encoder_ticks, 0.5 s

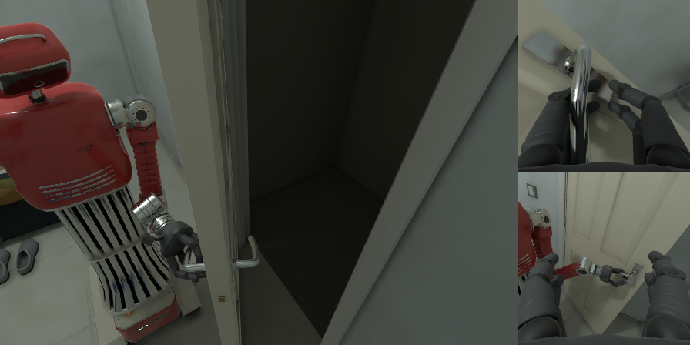R joints 69 22 -14 92 118 -91 40, 496 -75 1210, -21 96 -16, 92 25 29, 126, tips 18 -74 147, 18 74 147, -18 74 147, -18 -74 147. L joints 17 -8 -10 125 -32 -56 56, 616 219 959, 96 25 -13, 6 -64 -77, 11, tips 18 14 147, 18 -12 146, -18 -14 146, -18 14 146. Torso joints 351. Camera 970 150 1546, -65 41 -64, 53 85 1
2832,2301,1887,3095,3391,1018,2501,126,18,-74,147,18,74,147,-18,74,147,-18,-74,147,2238,1959,1932,3468,1683,1406,2682,11,18,14,147,18,-12,146,-18,-14,146,-18,14,146,351

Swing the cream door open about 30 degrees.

2832,2301,1887,3095,3390,1018,2501,126,18,-74,147,18,74,147,-18,74,147,-18,-74,147,2211,1971,1908,3491,1713,1427,2673,13,18,14,147,18,-15,146,-18,-16,147,-18,15,146,351
